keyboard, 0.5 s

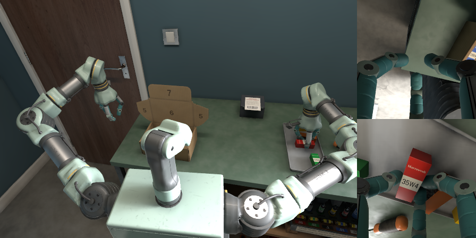R 501 731 731, 11 99 -4, 35 0 94, 21, tips 0 -29 146, 14 8 142, -5 10 144. L -344 586 824, 5 100 7, 83 -8 55, 26, tips 0 21 146, 18 -11 147, -18 -10 147. Base. Camera 1580, -5 61 79, 100 9 0

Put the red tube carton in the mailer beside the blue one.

R> a15 r72 s1 q7 x15 L> x1
